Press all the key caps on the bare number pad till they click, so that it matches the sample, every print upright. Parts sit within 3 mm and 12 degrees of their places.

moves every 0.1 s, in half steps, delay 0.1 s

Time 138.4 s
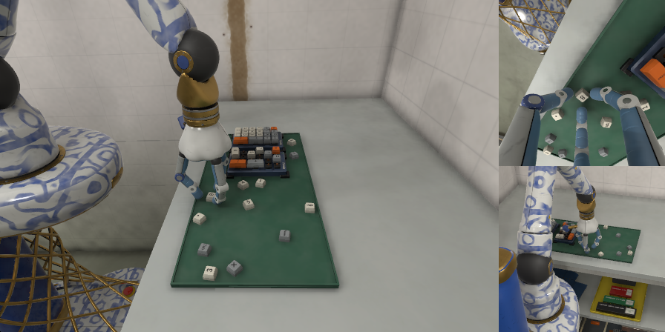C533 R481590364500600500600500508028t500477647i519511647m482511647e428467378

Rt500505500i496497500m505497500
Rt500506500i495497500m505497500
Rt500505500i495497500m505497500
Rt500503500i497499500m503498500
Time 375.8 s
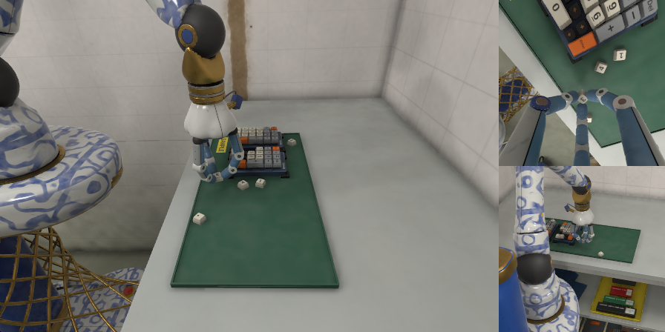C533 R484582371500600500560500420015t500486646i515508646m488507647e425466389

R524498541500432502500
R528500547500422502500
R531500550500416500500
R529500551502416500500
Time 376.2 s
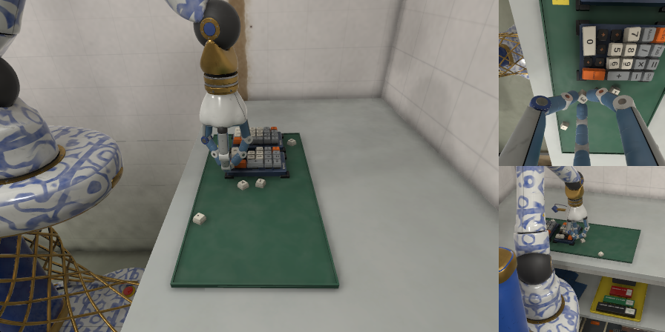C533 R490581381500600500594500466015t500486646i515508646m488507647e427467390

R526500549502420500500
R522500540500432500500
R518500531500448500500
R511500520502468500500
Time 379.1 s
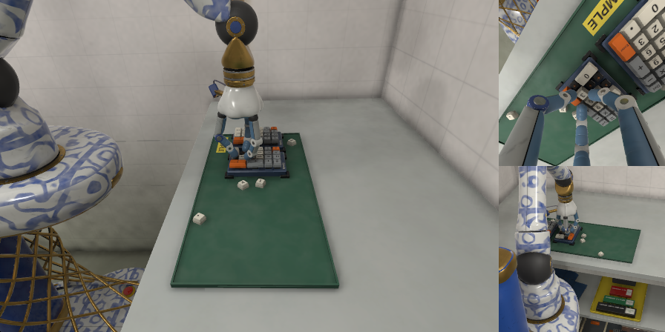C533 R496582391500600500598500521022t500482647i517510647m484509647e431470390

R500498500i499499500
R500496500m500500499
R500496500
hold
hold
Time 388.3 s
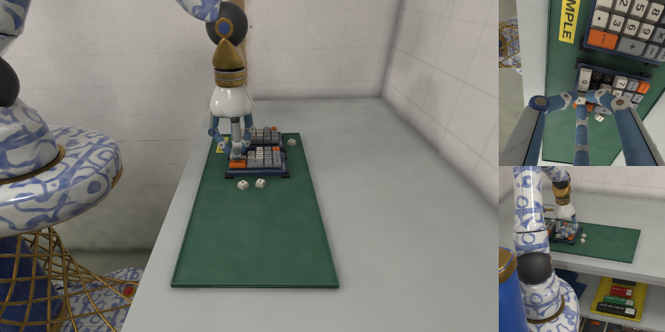C533 R491583392500600500595500470015t500484646i513508647m487507647e428469394

hold
Rt500501499i498498499m502499499
R500498500t500499500i499500500m501500500
R500494500i501501500m499501500
R500492500t500499500i501501500m498501500
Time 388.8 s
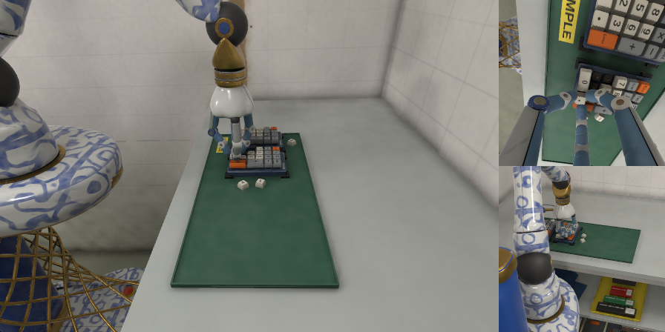C533 R491582392500600500595500470017t500483646i514508647m486508647e427469394

Rt500498500i502501500m498501500
Rt500497500i502501500m498501500
Rt500499500i502501500m498501500
hold
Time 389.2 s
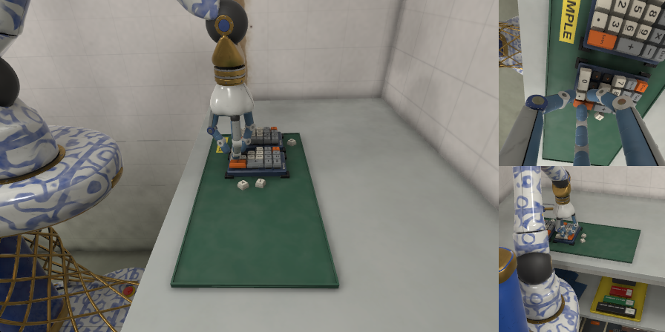C533 R491582392500600500595500470022t500481646i516509647m484509647e427468394

Ri501501499
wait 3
R498500499t500505500i496498500m505497499
R495500497
Rt500505500i496498500m505497500
Rt500505500i496497500m504498500
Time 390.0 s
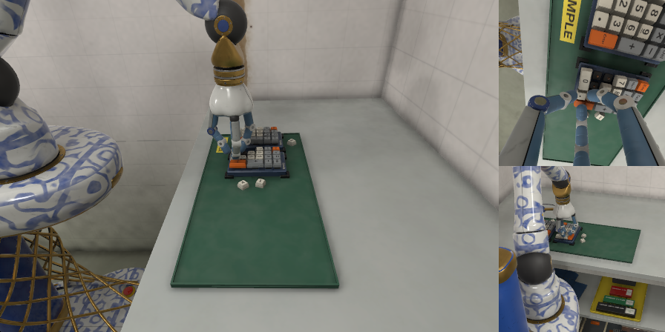C533 R491582392500600500595500470015t500485646i514508646m487507646e427468393

R500502500t500505500i496497500m504498500
Rt500505500i496497500m505498500
R500504500t500505500i496498500m504498500
R500506500t500505500i496498500m504497500
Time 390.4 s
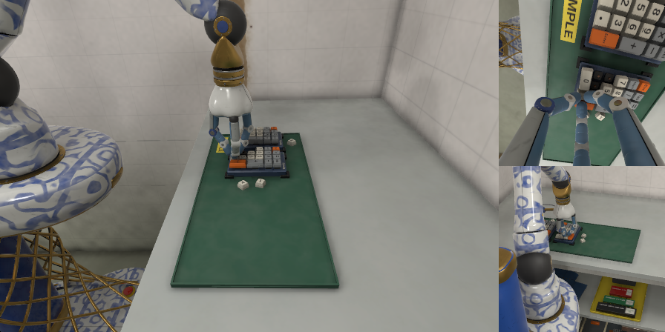C533 R491582392500600500595500470004t500491647i510505647m492505647e427468394

R500510500t500504500i496498500m504497500
R500512500t500501500i495497500
R500516500t500504497i496498497m504497497
R498518500t500507496i493496495m508495495
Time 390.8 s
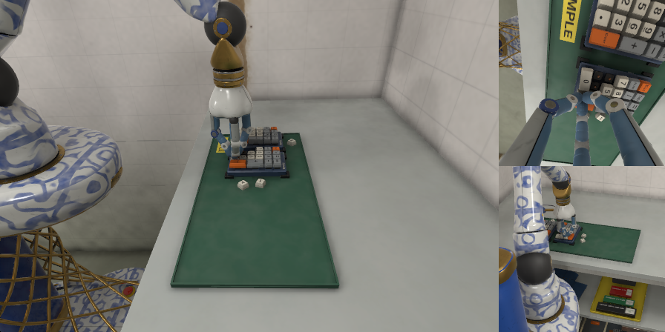C533 R491583392500600500595500470000t500492648i507504647m493503648e428469394

hold
Rm507496496
Rt500508496i492496496m508495496
Rt500509495i491496495m509495495
hold
R500504500t500503497i497499497m503498497
R502496500t500490499i508505500m491505500
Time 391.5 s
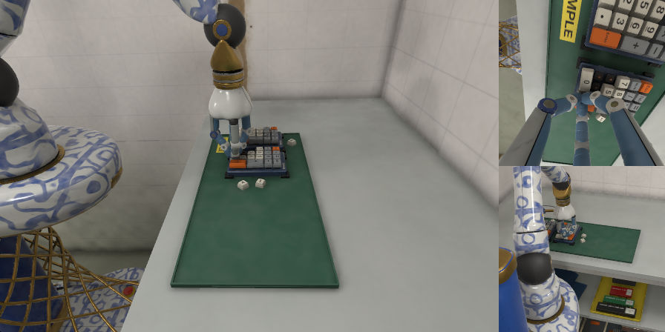C533 R490583392500600500595500470000t500493647i507503646m495503646e428469394

R507490494500504500500t500482500i515509501m483509501
R513488487500510500500t500483501i515509502
R531494468500522500500m489506501e519512502
R550500449500532500500t500496500
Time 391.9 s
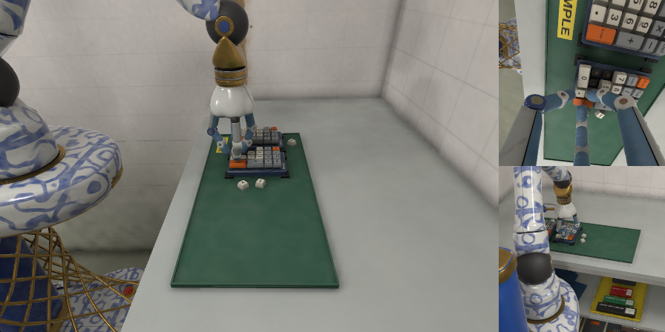C533 R493582390500600500593500464031t500476647i520511646m481511646e429470393

R556502443500536500500
R551506445500534498500m499501500
R536516463500524498500
R520524481500512498500
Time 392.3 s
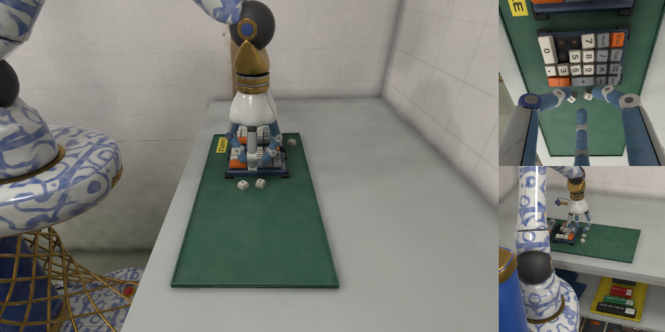C533 R504583378499600500581500442037t500474646i523513647m477513646e438476391

R508522492500504498500
R501516498
hold
hold
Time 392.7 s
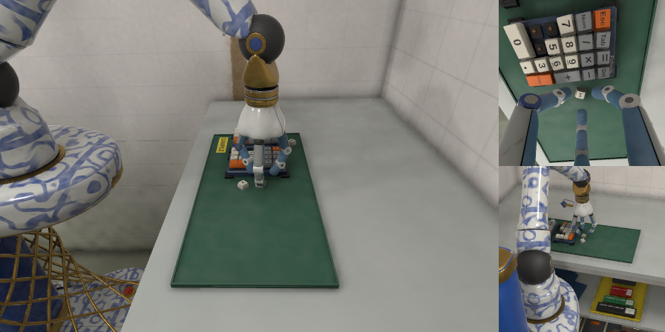C533 R506587376500600500579500439037t500474646i523513647m477513646e440478391

hold
R500510500t500505500i495497500m504498500
R500520500
R498518500i495497499m504498500
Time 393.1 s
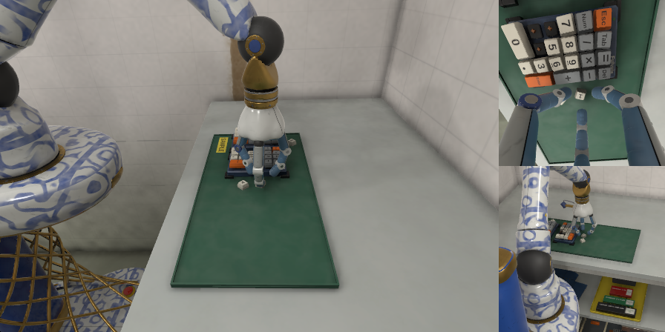C533 R506589376500600500579500439033t500476646i521512647m479512647e441479391

R498512500t500505500i495497499m504497500
Ri495497500m504497500
Rt500505500m504497500
Rt500505500i496498500m504498500
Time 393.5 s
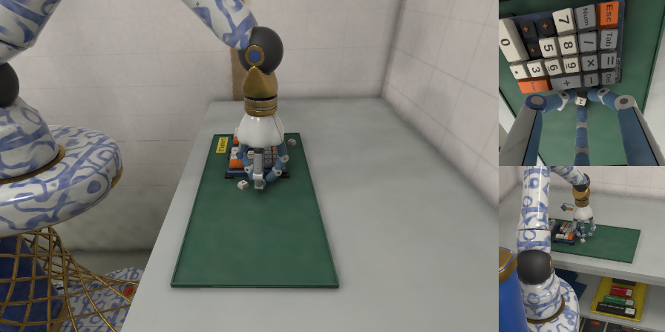C533 R506591376500600500579500439021t500482646i515509647m483509647e441480391

Rt500505500i495497500m504498500
Rt500501500i495497500m505498500
Rt500502499i496498498m504498498
Rt500503498i495498497m505497497
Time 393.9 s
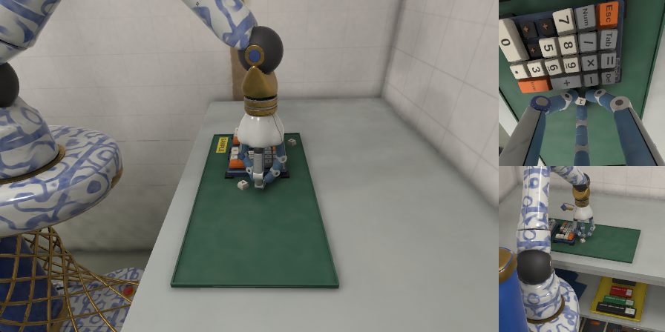C533 R506591376500600500579500439016t500484647i513507648m486508648e441480391

R500498500m504498497
R500492500i496498497
R500480500
R500472500
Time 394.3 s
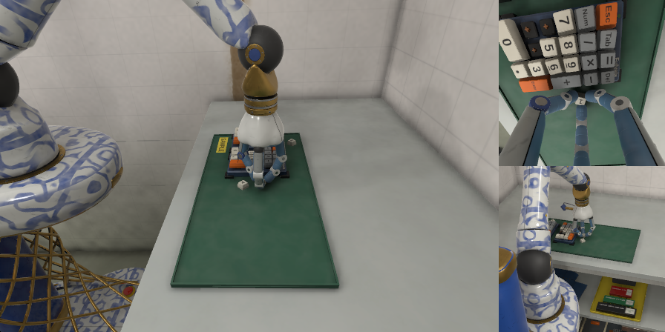C533 R506590376500600500579500439015t500485646i513507647m486508646e441479391

R500468500
R499468502500494500500
R496474507500482500500
R493484514500468502500
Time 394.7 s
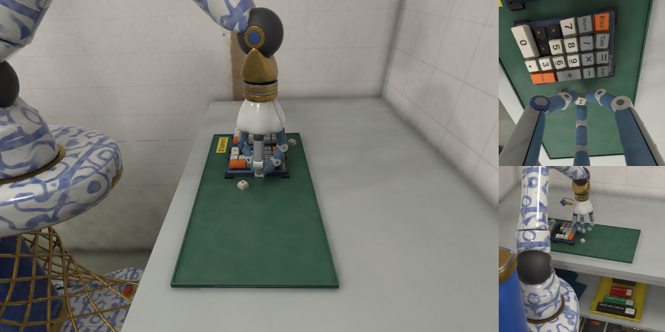C533 R505583377500600500582500442015t500485646i513507646m486508646e437476391

R491492523500450502500
R489496531500432500500
R486498534500422500500
R484500537500416502500
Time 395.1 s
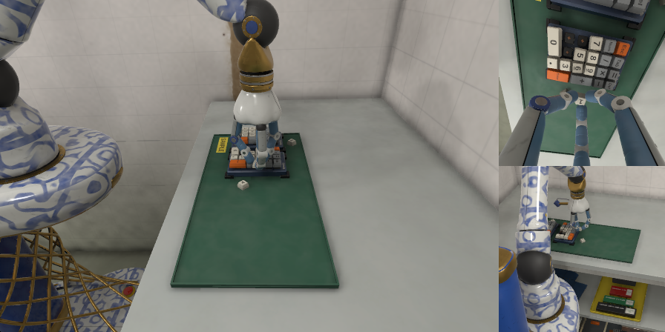C533 R503581382501600500598499481015t500485646i513507646m486508646e435473389

R485502539500414502500
R485500539500416502500
R482500537500416502500
R485500539502416501500
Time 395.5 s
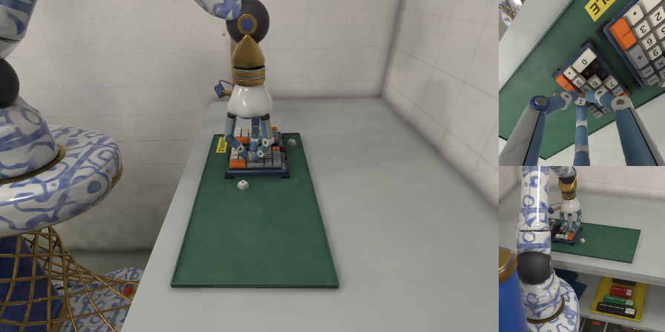C533 R500581391500600500589500545015t500485646i513507646m486508646e433471388

R487498538502416501500e492494500
R486500534500420502500
R487500530500434500500
R491500523500450500500
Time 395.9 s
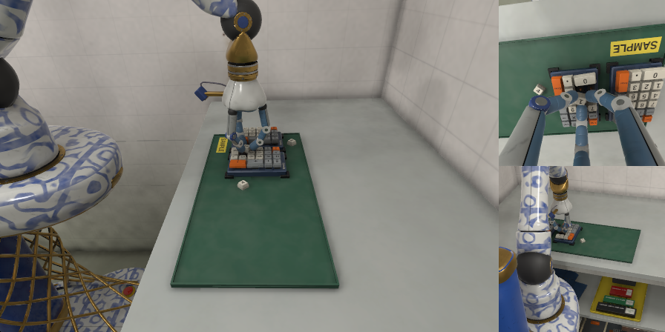C533 R496581399500600500547500588015t500485646i513507646m486508646e431470387

R493500514500468500500
R496502507500482500500
R499502502
R500502500
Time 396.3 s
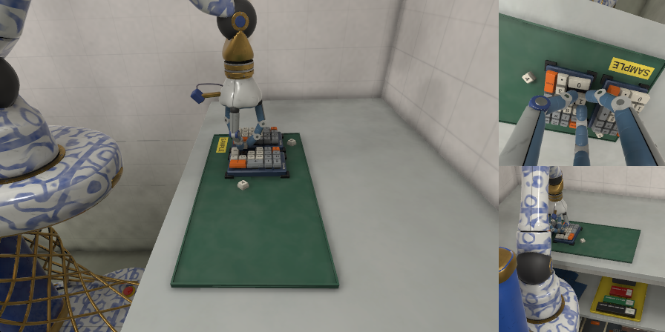C533 R495581402500600500527500596015t500485646i513507646m486508646e431470387

hold
hold
R500502500
R498504500
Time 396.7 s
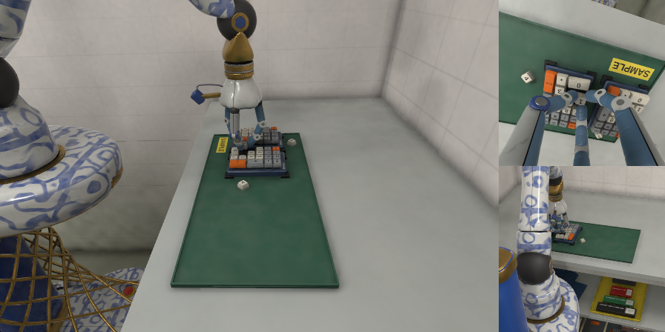C533 R495582402500600500527500596015t500485646i513507646m486508646e431470387

R498506500
R500506500
hold
hold
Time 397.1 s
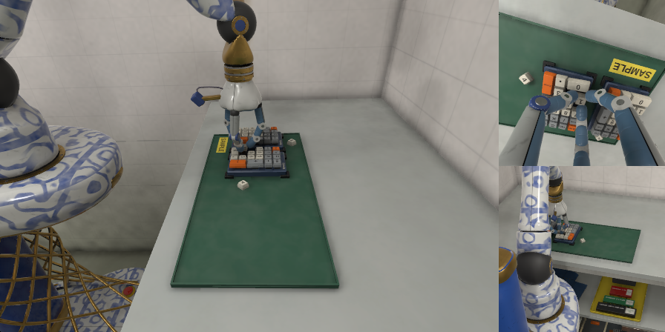C533 R495583402500600500527500596015t500485646i513507646m486508646e432470387

hold
Rt500501499i498499499m502499499
Rt500499500i500499500m501500500
R500498500i501501500m499501500
Rt500499500i502501500m498501500
Rt500498500m498501500
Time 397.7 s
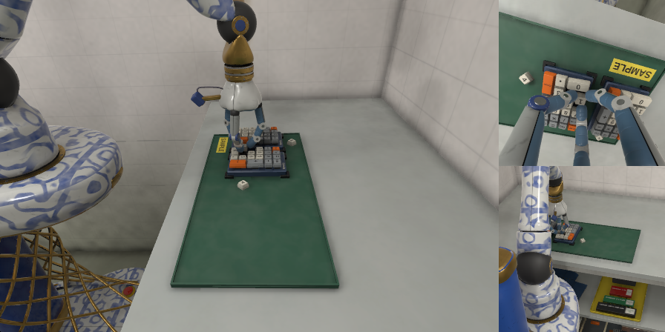C533 R495583402500600500527500596017t500483646i514508647m485508647e432470387

hold
Ri502501500
Rt500499500
R500498498
R500494498i501501500
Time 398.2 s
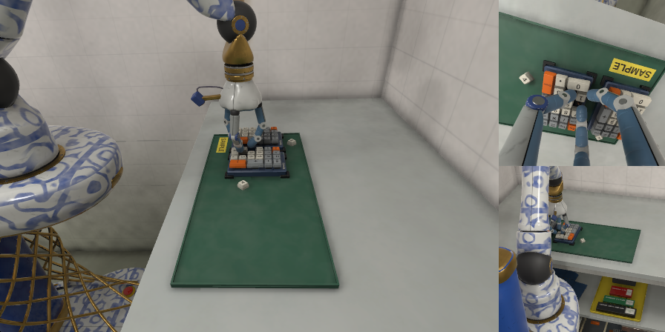C533 R495583402500600500527500596022t500481646i516509646m483509647e432470387

R500492500
hold
hold
hold
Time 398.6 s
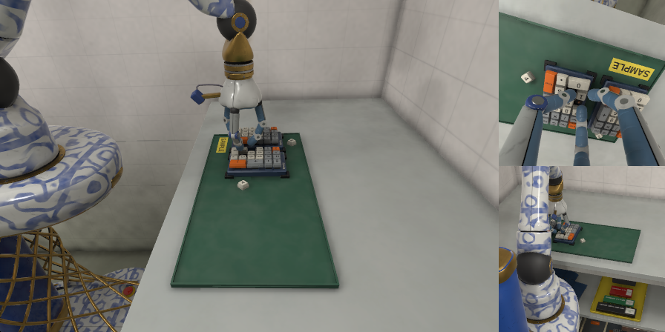C533 R495582402500600500527500596022t500481646i517510646m483509647e431470387

Rt500505500i496498500m505498500
R501500498
R503500497t500505500i496498500m505497500
R502500500t500505500i496498500m505497500
Rt500505500i496498500m505497500
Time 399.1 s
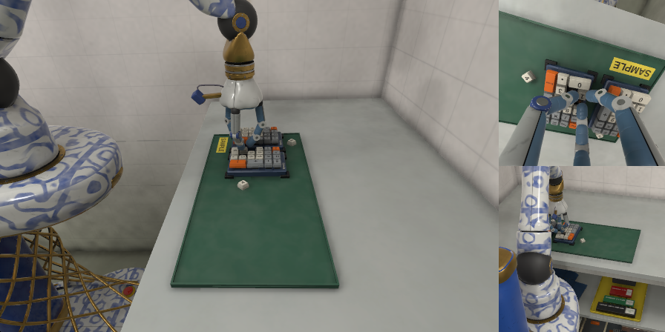C533 R496582401500600500527500596011t500487646i513507646m489507647e432470387

R500502500t500505500i496498500m505497500
R500504500t500505500i496497500m505497499
R500506500t500505500i496497500m505497499
R500510500t500504500i496497500
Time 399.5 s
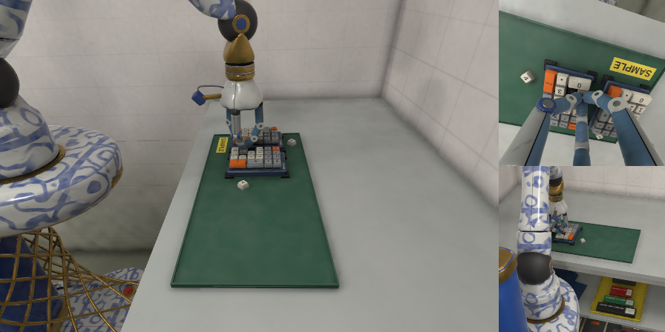C533 R496583401500600500527500596001t500492647i508505647m493504647e432471387

R500514498i495497500
R500516498t500505497i495497497m505497497
R500516498t500510495i490494494m511493494
R500518498t500514492i485492490m516491490
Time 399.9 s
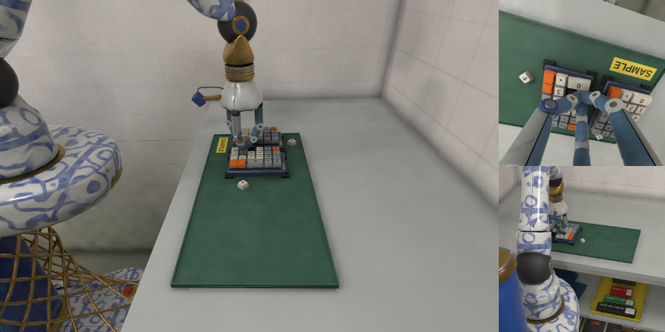C533 R496583401501600500527500596000t500493647i507503646m494503646e432471387

hold
hold
R498506500t500511494i488494493m512493493
R500496500t500501497i497499497m502498497
R505492505t500491499i507505500m492504500
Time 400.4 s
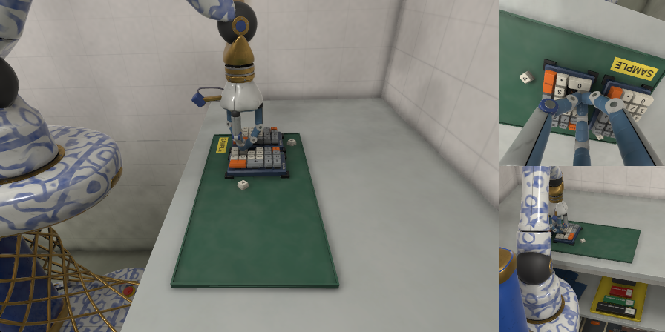C533 R496583401500600500527500596000t500493647i506503646m495503646e432471387

R517490512500504500500t500487500i511507500m488506500
R541494525500510500500i510506501
R565498540500516500500m493504501
R585500556500522500500
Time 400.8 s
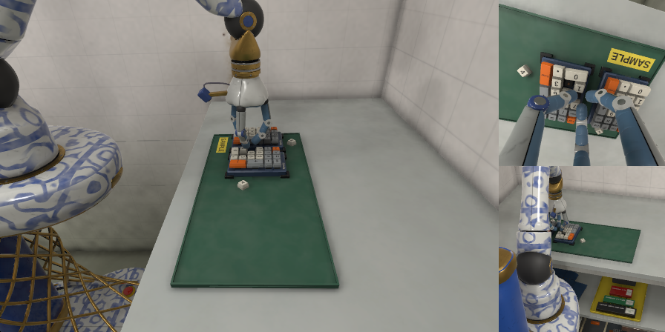C533 R502581405500600500532500595021t500481647i516509646m484509646e437475390

R597500563500526498500
R590504559500524498500
R573508546500518498500
R546516530501512498500
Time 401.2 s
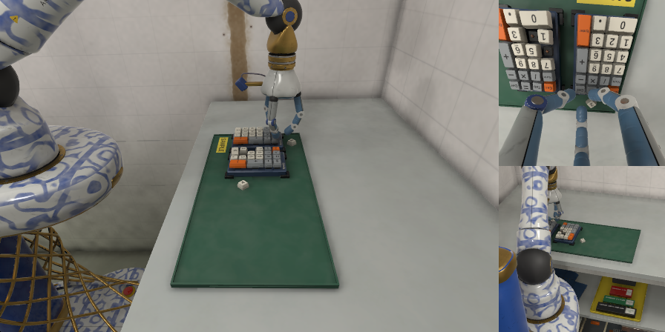C533 R521582418499600499548501587024t500480647i517510646m483510647e450492398

R525524517501506498500
R510524506
R502516501
R500508500
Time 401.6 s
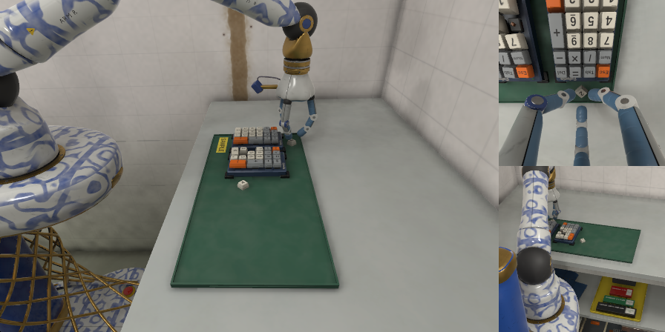C533 R526587421499600500552501585024t500480647i517510646m483510647e452498399

hold
hold
hold
R500508498
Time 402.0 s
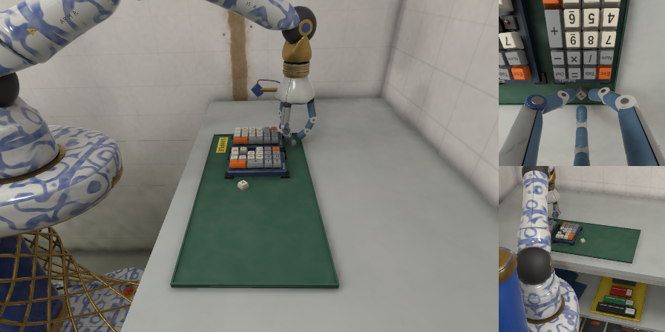C533 R526587421500600500552500585024t500480647i517510646m483510647e452498399

R500518498
R500516500
R500512500
hold
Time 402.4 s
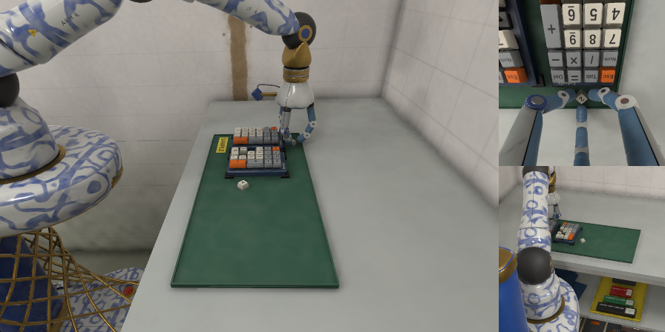C533 R526590421500600500552500585024t500480647i517510646m483510647e453499399

hold
hold
R502500500t500505500i496498500m504498500
R504500501
Rt500505500i496498500m504498500
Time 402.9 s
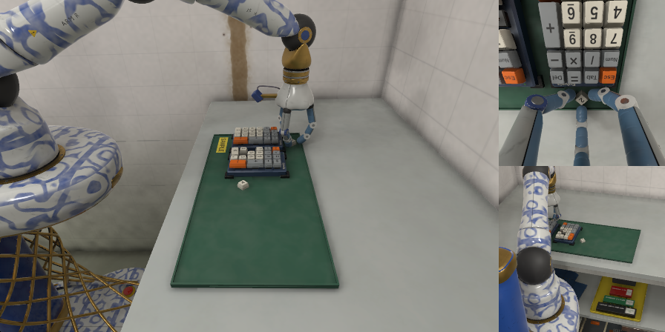C533 R526591421500600500552500585020t500482647i516509647m484509647e453500400

Rt500505500i496498500m505498500
Rt500502499i498499499m503498499
Rt500503498i496498498m505497497
hold
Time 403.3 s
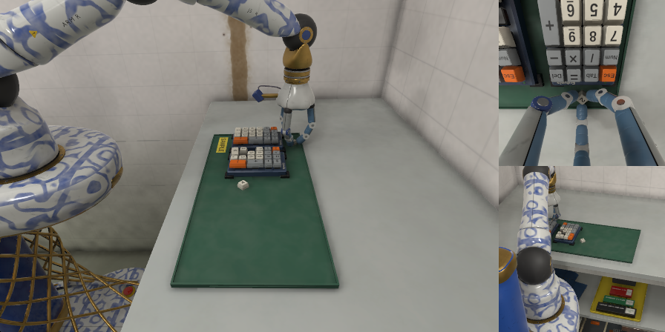C533 R527591421500600500552500585016t500485647i514508647m486508647e453500400

hold
R500496500m504498498
R500490500
R500480500
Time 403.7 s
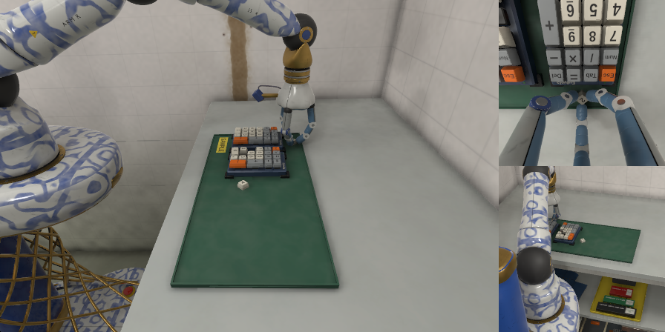C533 R527590421500600500552500585015t500485647i514508647m486508646e453499399

R500472498
R497468497500502500500
R493468496500504500500
R483476488500512500500
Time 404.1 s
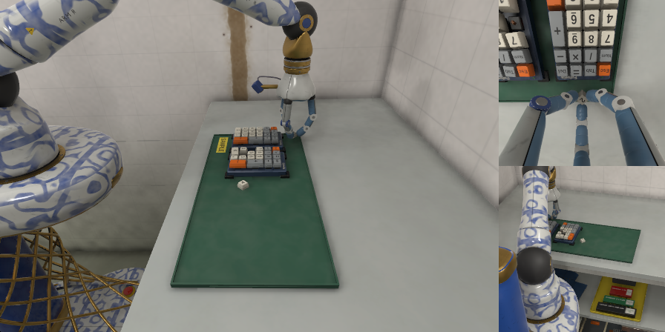C533 R526583420500600500553500585015t500485647i514508647m486508646e451495399

R472484478500520500500
R456490463500532500500
R444496454500540500500
R436498449500546500500
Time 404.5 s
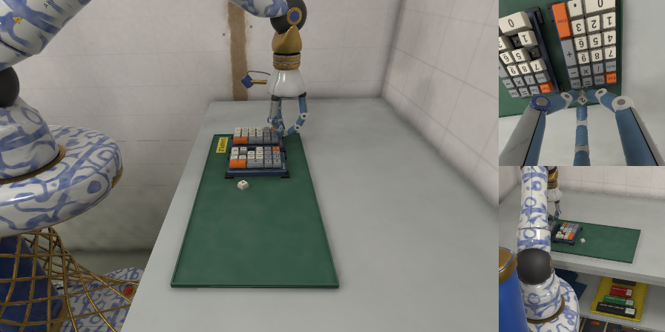C533 R517581413501600500571499570015t500485647i514508647m486508646e444484396

R432498446500548500500
R429498445500550502500
R434498446499548502500
R447500457499540502500
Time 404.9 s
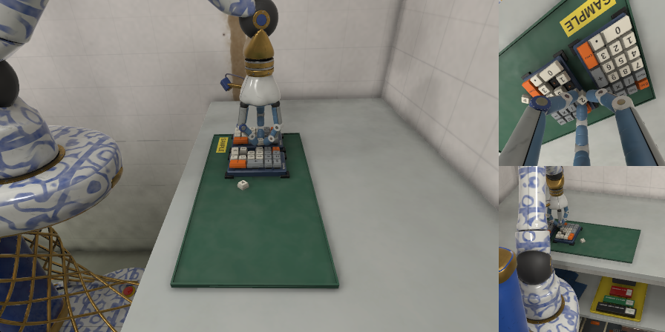C533 R502581401501600500592499540015t500485647i514508647m486508646e434473393

R457500467500530502500
R474500477500518502500
R487500489498510500500
hold
